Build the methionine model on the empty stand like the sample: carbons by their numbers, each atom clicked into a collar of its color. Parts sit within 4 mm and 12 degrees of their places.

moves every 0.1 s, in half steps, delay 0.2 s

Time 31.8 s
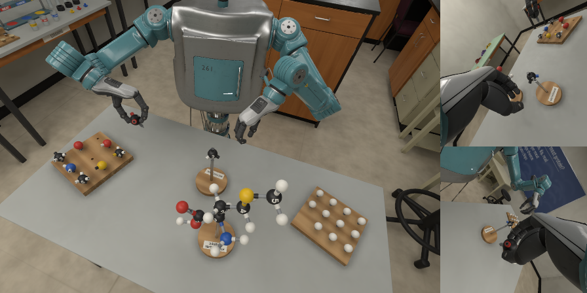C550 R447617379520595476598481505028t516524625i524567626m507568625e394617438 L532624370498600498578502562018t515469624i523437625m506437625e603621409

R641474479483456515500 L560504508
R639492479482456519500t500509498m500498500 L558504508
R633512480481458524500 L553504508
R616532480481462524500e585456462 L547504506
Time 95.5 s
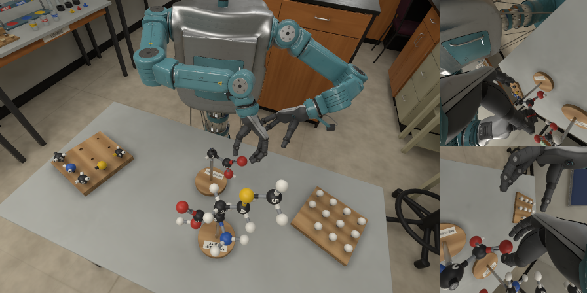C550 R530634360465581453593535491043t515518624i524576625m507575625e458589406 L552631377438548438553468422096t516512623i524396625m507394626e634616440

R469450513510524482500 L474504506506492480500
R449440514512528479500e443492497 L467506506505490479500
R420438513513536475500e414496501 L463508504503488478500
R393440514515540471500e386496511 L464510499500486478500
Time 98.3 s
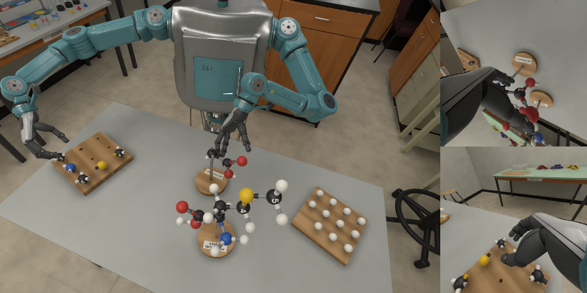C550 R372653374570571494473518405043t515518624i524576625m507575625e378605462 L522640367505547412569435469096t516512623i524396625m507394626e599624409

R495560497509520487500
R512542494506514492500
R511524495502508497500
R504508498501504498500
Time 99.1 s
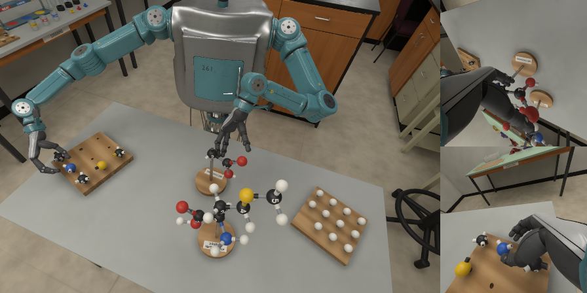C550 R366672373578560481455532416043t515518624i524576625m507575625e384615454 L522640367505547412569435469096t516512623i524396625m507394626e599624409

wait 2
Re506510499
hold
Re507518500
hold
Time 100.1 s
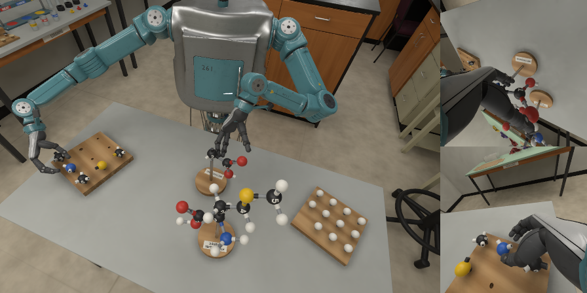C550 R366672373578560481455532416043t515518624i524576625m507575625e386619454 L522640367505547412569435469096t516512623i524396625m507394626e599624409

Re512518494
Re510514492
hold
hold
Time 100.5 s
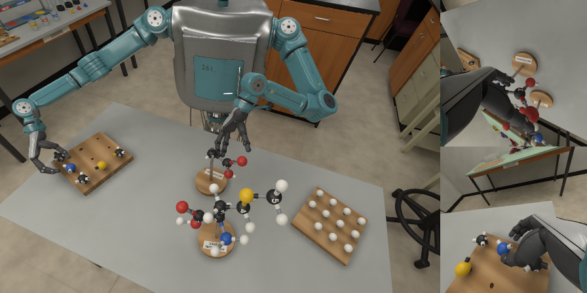C550 R366672373578560481455532417043t515518624i524576625m507576625e388622453 L522640367505547412569435469096t516512623i524396625m507394626e599624409

hold
R511508498 L505508486497502505500
R519514496 L508514474493504510500
R525518495 L509516470
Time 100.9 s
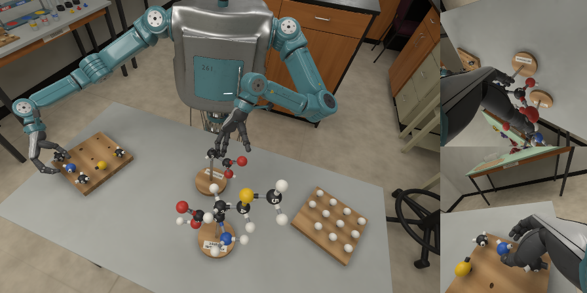C550 R366672373578560481455532417043t515518624i524576625m507576625e389623452 L522640367505547412569435469096t516512623i524396625m507394626e599624409

R522514496 L503514475
R514512497 L499508484
hold
hold
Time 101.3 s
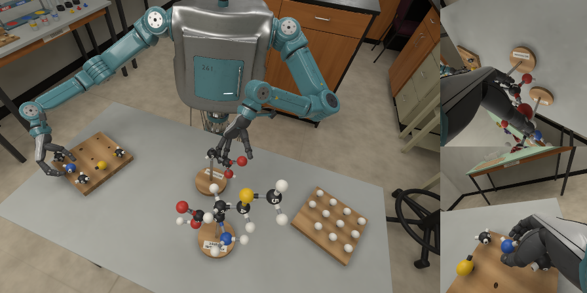C550 R371675372578560481455532416043t515518624i524576625m507576625e390627455 L523643362502545411572437470096t516512623i524396625m507394626e602625412

hold
R501500498t500506500i500495500m500495500 L499502497t499491501i500505500m500505499
R504502498t500510500m500490500 L499502494i500511500m500510499
Rt500505500i500495500m500494500 L501502496i500509500m500511500
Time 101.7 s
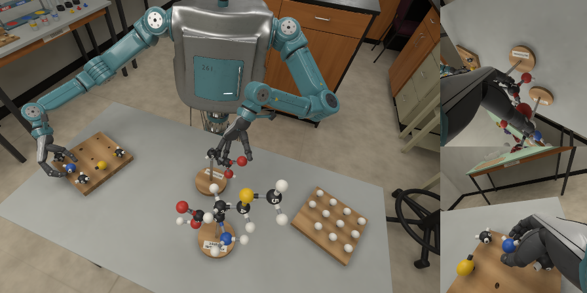C550 R371676372578560481455532417043t515518624i524576625m507576625e390628455 L523643361502545411572437470096t516511623i524397625m507395626e602625411

Rt500504500i500495500m499495500 Lt500500501i500495498m500506500
Rt500498500i500495500m499501500 Lt501492502i499498501m500501501
Rt500503500i500499500m500498500 Lt502478502i499505502m500506500
R500502500t501507498i500499499m500497499 Lt502464500i499516503m499515500
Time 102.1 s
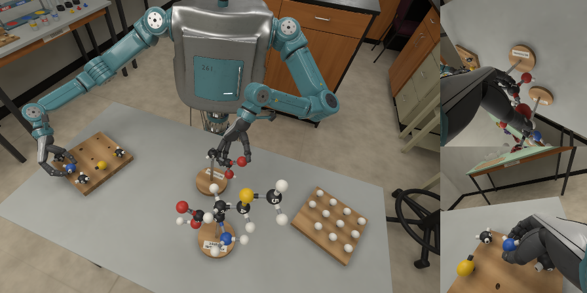C550 R372676372578560481455532416030t515524624i524569625m506569625e390628455 L523643360502545411572437470092t514508624i524399625m507402625e602625411

Rt501505499i500501499m500498499 Lt502456497i499520503m499522499
Rt500504499i500500499
Ri500499500m500498499 Lm500521498
Rt500504499i499498500 Li498519502
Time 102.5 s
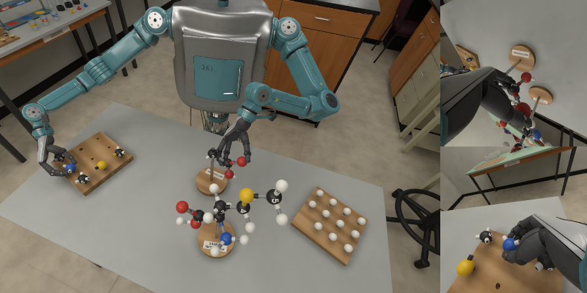C550 R372676372578560481455532416029t516525624i524569625m506569625e390628455 L523643360502545411572437470086t515502625i524401626m506402625e602625411

hold
Rm500497500
Ri500498500
Li498518502
hold
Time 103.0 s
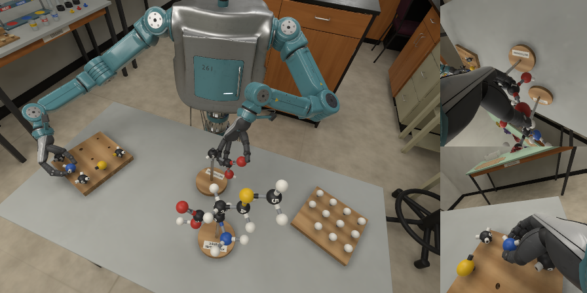C550 R372676372578560481455532416029t516525624i523569625m506569625e390628455 L523643360502545411572437470085t514502625i524402626m505403625e602625411

Rt499505499m500497499 Lm501520499
hold
hold
hold
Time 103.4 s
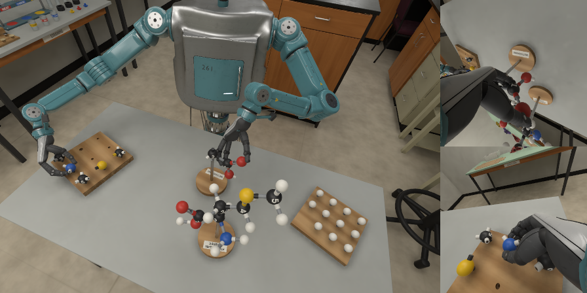C550 R372676372578560481455532416029t515525624i524569625m506569625e390628455 L523643360502545411572437470085t514502625i524402626m505403625e602625411

hold
Rt500506499
hold
Ri500498499
Rm500496499
hold
Li497518502
hold
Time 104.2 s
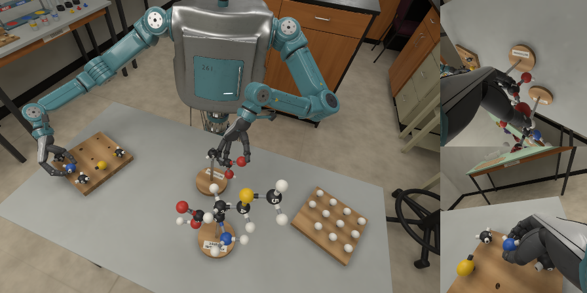C550 R372676372578560481455532416029t515525624i524569625m506568625e390628455 L523643360502545411572437470085t514502625i524402626m506403625e602625411

Rt500507499
hold
hold
Ri499497500 Lm501521498
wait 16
Lm502521499
hold
Lt502458497
hold
hold
hold
hold
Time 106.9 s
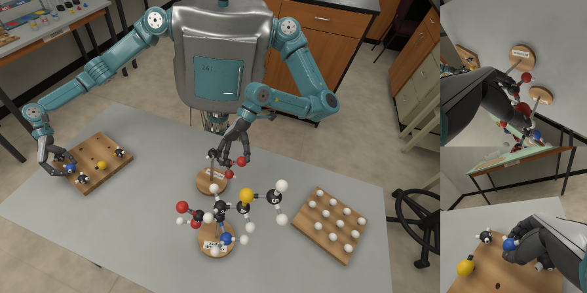C550 R372676372578560481455532416029t515525624i523568625m506568625e390628455 L523643360502545411572437470085t514502625i524402626m506403625e602625411

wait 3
R500496500 Lt502460497m501520498
R500476500501500503500 Lt501481501i498508501m501510500
R498450499499500504500 Lt500500501i500499500m500500501
R497432498500498514500 Lt500501500m500499500
R497428493499498526500 Li500498500m500498500
R502440490497496539500 Lt500501500i500498500m500498500
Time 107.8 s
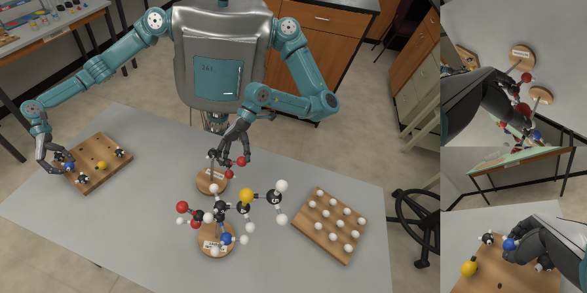C550 R372672372577561481455531416029t515525624i523568625m506568625e388627458 L523643361502545411572437470087t514504625i524401626m506403626e602625411

R509456484494492547500 Lt500502500i500498499m500496500
R519476479487488550500 Lt501505499i500497499m500494500
R529492476479486551500 L500500500i500495499
R547506474476482549500 L500496507i500493498
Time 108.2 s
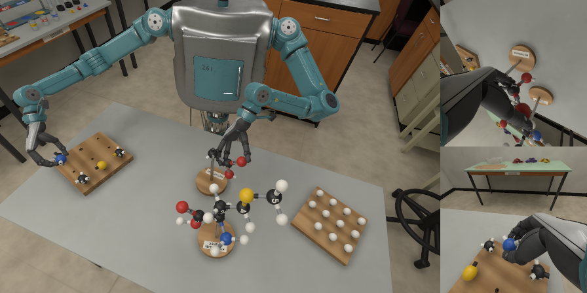C550 R371660370559579482451518415029t515525624i523568625m506568625e384623465 L523643361502545411572437470093t514507624i524400626m506400626e602625411

R563510473471478546500 L500492514i500496499
R583512472467476540500 L500490517t500501500i500499500
R599510476465472537500 L500490517
R619508483462470530500 L500490517
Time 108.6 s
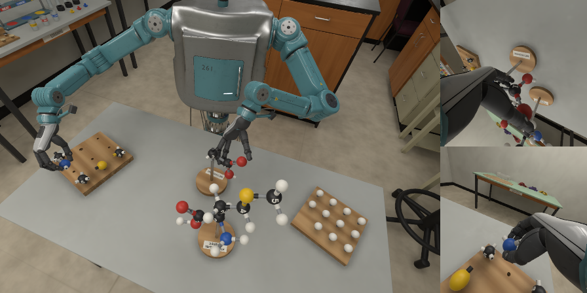C550 R379660364531591474462487409029t515525624i523568625m506568625e384625470 L523643362502545411572437470096t515511623i524394624m506395626e602625412

R632508492460468526500 L500490517
R640506502462468520500 L500488522
R640502512463470515500t501507499i500498500m499495498 L498486523502502501500
R639500521464470509500 L499478526503506502500
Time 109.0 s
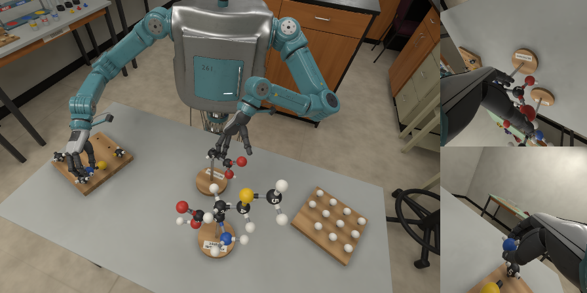C550 R402662359517587454487456411029t515525624i523568625m506568625e390635475 L523641366502545411572437470096t515512623i524395625m506395626e602625411

R639500528465470508500 L499472526505510503500
R636498536468470504500 L498462523507512505500
R634498542467470502500 L497456518508516506500
R630496548468468497500 L498448510508520506500
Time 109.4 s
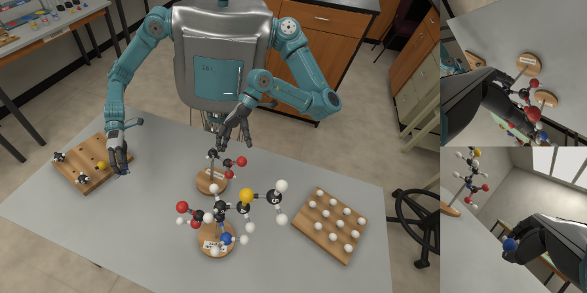C550 R432661362521575437511434426028t515525624i524569626m506568625e400646480 L522636371497547412571439466096t515512623i524395625m506395626e603623411

R628494554469468496500 L499444504507522507500
R625492562469468496500 L502440501506526512500
R623492565469468493500 L504438501505528513500
R619490568466464489500 L506438499503530514500
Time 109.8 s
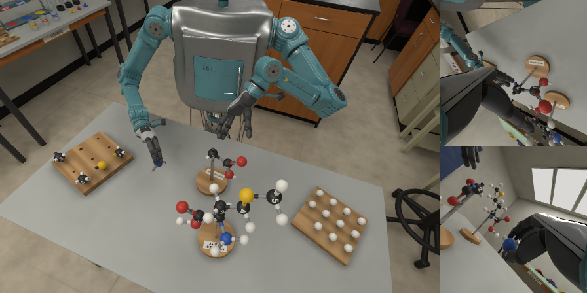C550 R460660372536558427525419447028t515525624i524569626m506568625e405651484 L521626374484551416568444453096t515511623i524395625m506395626e605618409

R611490567466462486500 L508442498498530513500
R598488558467462484500 L510450500496526512500
R584486544468462483500 L510460500496524512500
R561484518474466485500 L510470500498522510500
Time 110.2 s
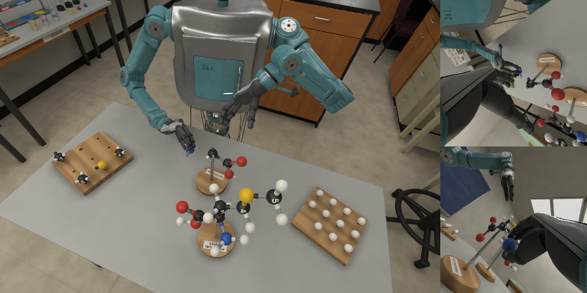C550 R486657386557537427528407475028t516525624i524569626m506568625e408652482 L522613374461550422562451438096t515511623i524395624m506395626e610613410

R537486492480474486500 L508478498496518509500
R519484469487482491500 L507484500496514509500
R510484461492488494500t499507498m501496499 L504488501495512507500
R505488472497494498500 L503494499498508503500
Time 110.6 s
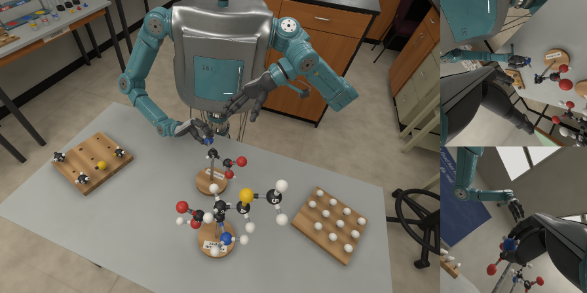C550 R500653391576516437520402500028t516525624i524569626m506568625e411653470 L523606374446545429555454430096t515511623i524395624m506395626e613612412

hold
hold
hold
hold
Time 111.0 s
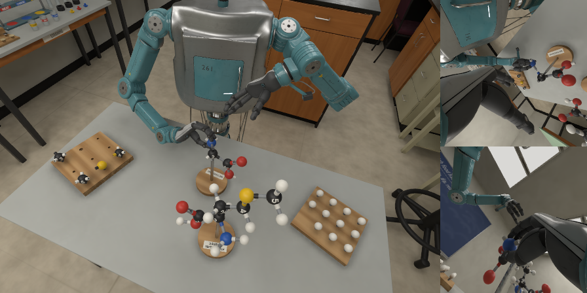C550 R502650386580511441517402505028t515525624i524568626m507568625e413653462 L524604374440542431552455427096t515511623i524395624m506395626e613613413

R499500494501500496500
R498498492502498494500
hold
R501498496
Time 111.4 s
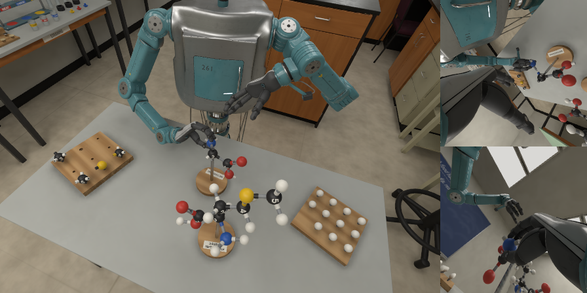C550 R502650385580510441516401504028t515525624i524568626m507568625e413653462 L524604375440542431552455428096t515511623i524395624m506395626e613613413

R501498496
R500498493
R500498493
R501496491498500499500
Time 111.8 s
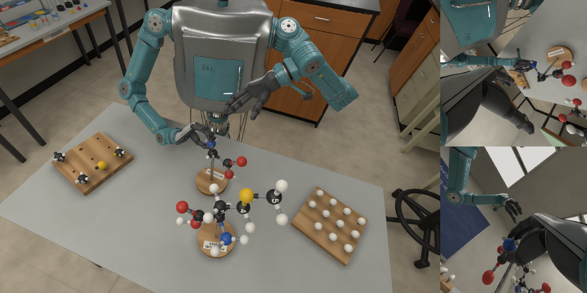C550 R502650384580510441515401504028t515525624i524568626m507568625e414653461 L524604375440542431552455428096t515511623i524395624m506395626e613613413

R500500493494500498500
R501504496488500499500
R501504498490500500500
R500502500
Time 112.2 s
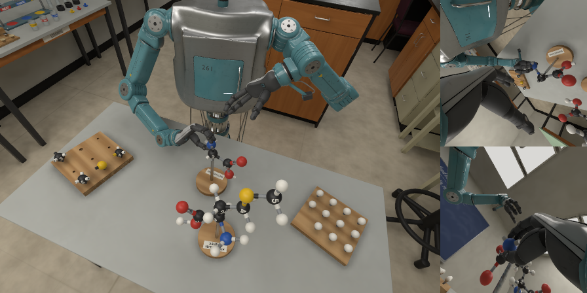C550 R502649383581507441514401507028t515525624i524568626m507568625e415653460 L524604375440542431552455428096t515511623i524395624m506395626e613613413

hold
hold
Rt501507499i500497499m499495498
hold
hold
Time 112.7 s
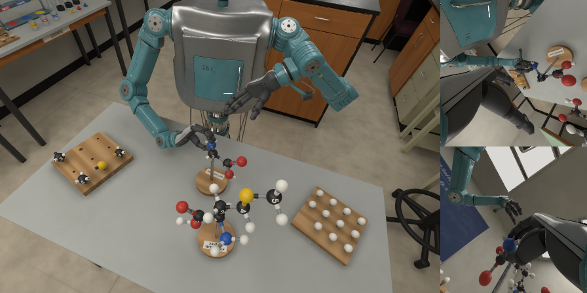C550 R502650383581506441514402510028t515525624i524569626m507568625e416653459 L524604375440542431552455428096t515511623i524395624m506395626e613613413

Rt500503500i500499500m500498500 L500496500501504503500
Rt499500500i500500501m501500500 L500492500499510504500
Rt500499500i500501500m501501500 L502492501501514506500
Rt500499500i500502500m500502500 L502494501501516506500
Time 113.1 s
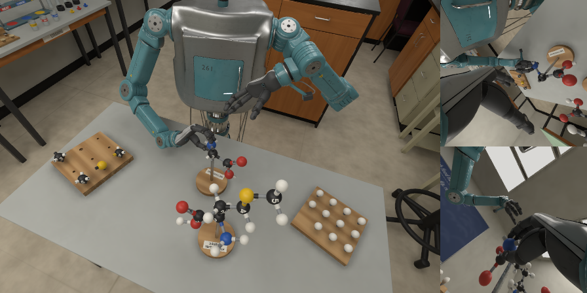C550 R502650383581506441514402510029t515524624i524569625m506568625e416653459 L524604375439541433551456426096t515511623i524395624m506395626e613613413

Rt500498500i500503500m500502500 L500500500501516506500
Rt500497500i500503500m500503500 L498508499503518507500
Rt500495500i500505500m500505500 L498520499502520508500
R499500502 L499530502502522508500
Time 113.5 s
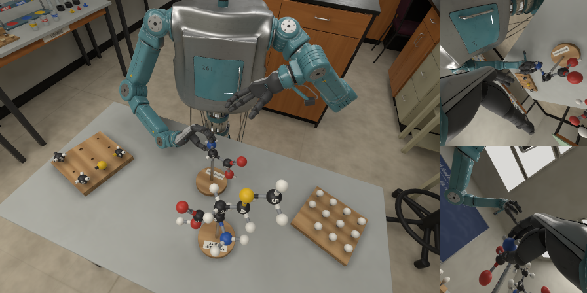C550 R502650383580506441514402510033t515523624i524571626m506571625e416653459 L523603375430539440544458421096t515511623i524395624m506395626e613614413

R489500509 L497544501502524508500
R476498517 L496556499502524508500
R469498520 L493564500502522508500
R466496520501502503500 L493564500502520508500
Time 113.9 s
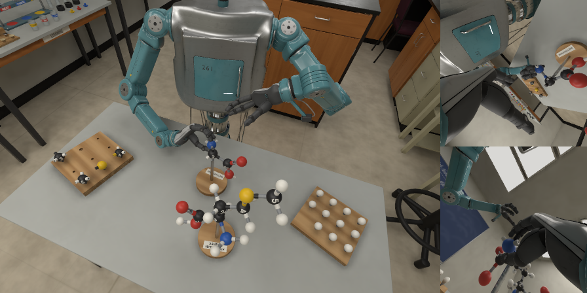C550 R501650384580506441514402510042t515519624i524575626m506575626e415653460 L523610376419535454533462414096t515511623i524395624m506395626e611620414

R453498516503508507500 L493566500502518508500
R433500509505514511500 L490566500501518506500
R408506502507518515500 L488562499501516506500
R390512494509520516500e433452541 L490556498501514506500
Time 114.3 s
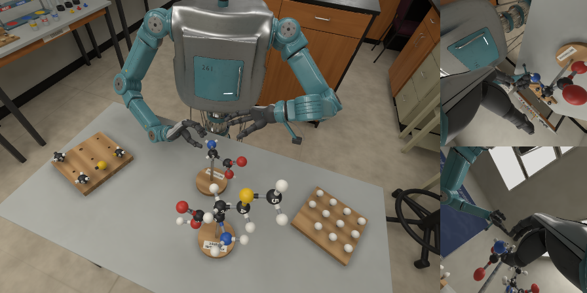C550 R492649387578510438518402508042t515519624i524576626m506576626e408650465 L521624376411530467522465409096t515511623i524395624m506395626e608628417

R373518490507520517500 L491552499501510503500
R364522489506520519500 L490546498501510503500e487510501
R359524492507520517500 L490542498501508503500
R358524494509520518500 L490536498501508503500
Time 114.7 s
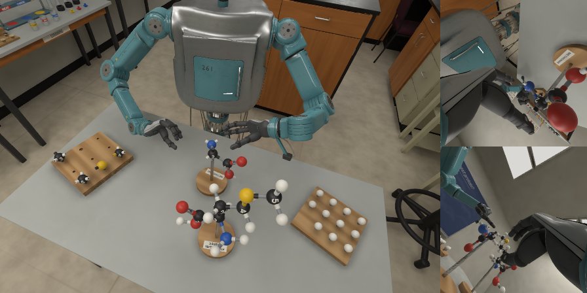C550 R467653386567522429530405499042t515519624i524576626m506576626e395641474 L518635376407527476514466407096t515511623i524395624m506395626e605633419

R359524497509520518500 L487532498502508501500
R358522501507520517500 L485524497501506503500
R357520506507520517500 L482516495499504502500
R358518511507518517500 L482510495500502500500
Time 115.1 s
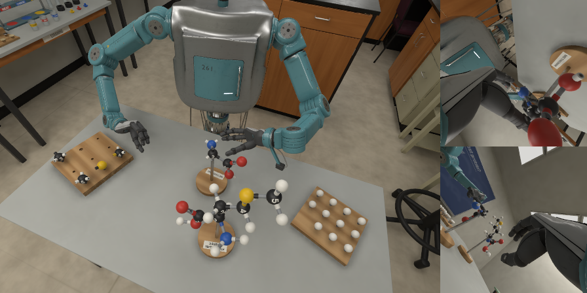C550 R437658385552535422542410488042t515519624i524576626m506576626e385628481 L516642376405525482509467406096t515511623i524395624m506395626e601635418

R358518516509518518500 L488504496
R358516519509518518500
R359514521509520518500
R360512522508520520500
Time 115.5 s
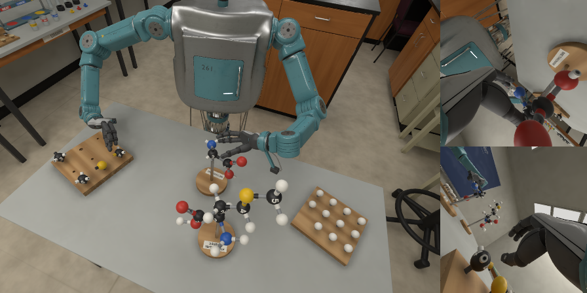C550 R406662388537546419551417476042t515519624i524576626m506576626e379617485 L513644375404524483508467406096t515511623i524395624m506395626e598636417

R360512522508520520500
R365514523508520520500
R380520515509520518500
R404526502509518518500
